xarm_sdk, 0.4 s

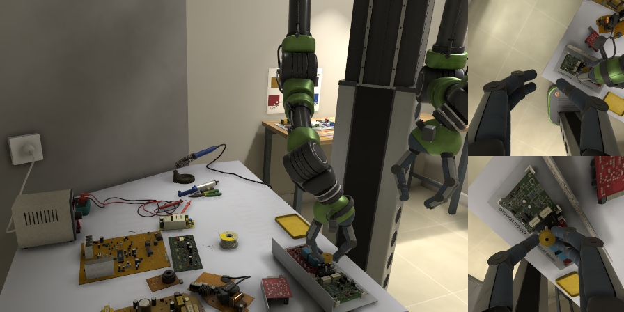R 419 99 68, 0 0 -100, 48 -88 0, 17, tips 0 -18 145, 12 16 146, -12 16 146. L 401 257 257, 37 -1 -93, -11 -99 -3, 30, tips 0 24 145, 12 -23 147, -12 -23 147. Base. Camera 1122 371 543, -74 -59 -31, -63 78 2
right.set_servo_cartesian([419.1, 99.4, 67.7, -179.9, -0.1, 28.4])
right.set_gripper_position(113)
right.move_thumb(0.0, -17.6, 144.7)
right.move_index(11.5, 16.2, 146.2)
right.move_middle(-11.5, 16.4, 146.1)
left.set_servo_cartesian([401.1, 257.1, 257.4, -178.0, -21.8, -7.0])
left.set_gripper_position(202)
left.move_thumb(0.0, 24.4, 145.3)
left.move_index(11.5, -22.7, 146.6)
left.move_middle(-11.5, -22.6, 146.7)
base.move(0.0, 0.0, 0.0)

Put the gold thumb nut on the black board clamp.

right.set_servo_cartesian([423.7, 101.8, 64.2, -179.9, 0.0, 27.9])
right.set_gripper_position(12)
right.move_thumb(0.0, -9.4, 141.8)
right.move_index(11.5, 8.3, 143.4)
right.move_middle(-11.5, 8.6, 143.3)
left.set_servo_cartesian([401.4, 257.1, 257.2, -178.0, -21.7, -7.0])
left.set_gripper_position(203)
left.move_thumb(0.0, 23.7, 146.1)
left.move_index(11.5, -22.8, 146.7)
left.move_middle(-11.5, -22.6, 146.8)
base.move(0.0, 0.2, 0.0)
